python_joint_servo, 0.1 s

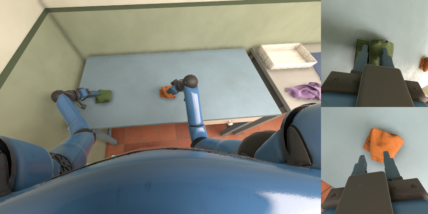R joints -4 6 112 17 -92 -29, 545 -116 913, 41 32 -85, 61 -79 0, 40. L joints 37 26 67 43 -84 -25, 604 422 849, 52 -46 -72, 6 -82 57, 30. Torso joints 676. Base. Camera 93 -5 1581, 44 -4 -90, -9 -100 0
right.servo_j([-0.075, 0.113, 1.962, 0.291, -1.601, -0.501])
right.gripper.move(0.040)
left.servo_j([0.646, 0.458, 1.166, 0.749, -1.474, -0.431])
left.gripper.move(0.030)
torso.move(0.676)
base.move(0.000, 0.000, 0.000)

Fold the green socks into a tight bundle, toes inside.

left.servo_j([0.646, 0.459, 1.166, 0.749, -1.475, -0.430])
left.gripper.move(0.020)
